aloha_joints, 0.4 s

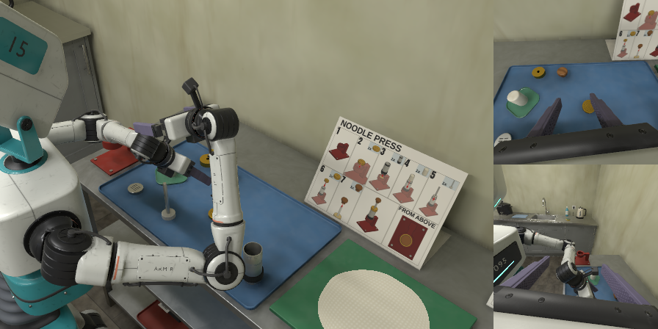R joints 69 31 -17 107 -69 90 -9, 394 -50 1244, 0 92 -40, 100 -2 -6, 128. L joints 72 15 -73 109 -145 105 90, 530 33 948, 64 7 -77, 20 -98 8, 70. Torso joints 333. Base. Camera -94 -976 1880, 50 62 -60, 78 -63 0
[1.250, 0.267, -1.279, 1.896, -2.532, 1.841, 1.578, 0.55, 1.211, 0.535, -0.293, 1.862, -1.196, 1.575, -0.165, 1.00, 0.333, 0.000, 0.000, 0.000]

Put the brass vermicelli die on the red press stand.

[1.372, 0.038, -1.647, 1.650, -2.547, 1.756, 1.857, 0.55, 1.211, 0.534, -0.293, 1.863, -1.197, 1.575, -0.165, 1.00, 0.333, 0.000, 0.000, 0.000]
